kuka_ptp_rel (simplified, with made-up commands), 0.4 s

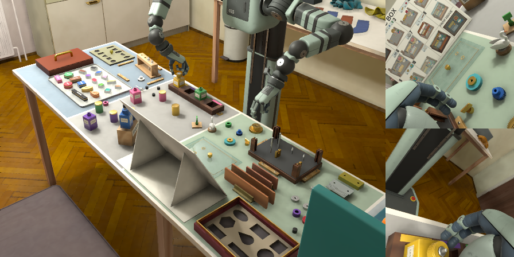R joints 114 -1 13 84 -25 -54 -116, 437 -56 90, 2 -1 -100, -79 61 -2, 35, tips 13 15 104, 20 63 106, 5 63 105, -8 34 56. L joints 138 98 37 109 50 14 -84, 432 451 109, -1 0 -100, -100 1 1, 51, tips 12 -8 104, 20 -70 105, 6 -71 106, -8 -34 56. Torso joints 743. Base. Camera 1495 1325 942, -53 -64 -56, -77 64 0

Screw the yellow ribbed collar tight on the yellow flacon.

R: PTP_REL {A1 -1.01, A2 -4.25, A3 -2.12, A4 -4.35, A5 -2.46, A6 -6.76, A7 -6.69}
R: GRIP(34.9)
L: PTP_REL {A1 0.02, A2 -0.06, A3 0.00, A4 0.13, A5 0.04, A6 0.11, A7 0.15}
L: GRIP(51.2)
